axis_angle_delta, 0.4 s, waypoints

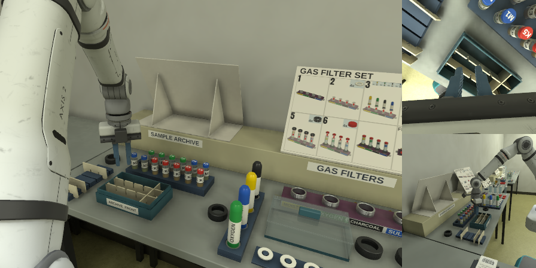R 474 373 112, 0 0 -100, 82 -57 0, 20. Camera 42 -227 486, 75 54 -37, 60 -80 3

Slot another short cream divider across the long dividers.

position: -0.5 10.1 -0.6; rotation: 0.00 0.00 1.00 31.0
